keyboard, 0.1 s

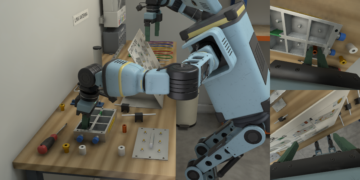R 85 334 1401, 0 100 0, 43 0 90, 110. L -188 548 899, -18 98 5, -17 2 -99, 15. Base. Camera 1468, 0 41 91, 100 1 0

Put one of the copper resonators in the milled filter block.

L> f1 x15
